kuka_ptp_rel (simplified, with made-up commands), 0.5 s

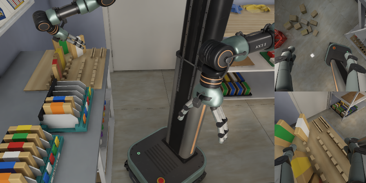R joints 10 29 63 4 -108 -131, 305 -547 180, -58 -29 -76, -45 89 0, 126, tips 0 -73 145, 12 71 147, -12 72 146. L joints -49 17 136 0 -80 116, 204 308 222, 16 16 -98, 21 -97 -12, 126, tips 0 75 145, 12 -74 147, -12 -74 147. Torso joints 935. Base. Camera 621 559 741, -43 -63 -65, -82 57 0

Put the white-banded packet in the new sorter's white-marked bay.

R: PTP_REL {A1 -32.40, A2 14.55, A3 22.99, A4 -0.12, A5 30.44, A6 -22.62}
L: PTP_REL {A1 0.13, A2 0.01, A3 -0.07, A4 0.05, A5 -0.08, A6 -0.03}
